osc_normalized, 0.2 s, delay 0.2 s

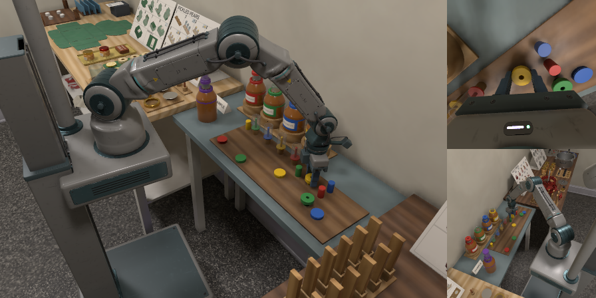R 591 -262 33, 0 0 -100, -38 -93 0, 41. Base. Camera -25 -903 816, 34 72 -61, 90 -44 -2

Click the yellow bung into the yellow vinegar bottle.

[0.076, 0.081, 0.253, -0.002, -0.004, 0.093, 0.44, 0.000, 0.000, 0.000]
